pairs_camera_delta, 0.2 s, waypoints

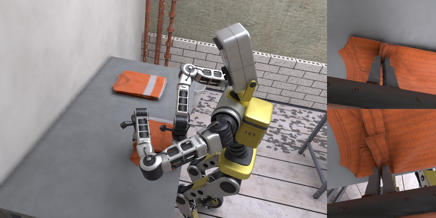R 60 224 1208, -10 77 63, 20 -61 77, 7. L -126 185 1225, -10 77 64, 20 -61 77, 7. Base. Camera 1778, 10 -77 -63

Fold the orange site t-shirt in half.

R: position x=+0 y=+0 z=-2 grip=+29 | L: position x=+0 y=+1 z=-1 rotation rx=-0.4 ry=+0.1 rz=-0.2 grip=+29
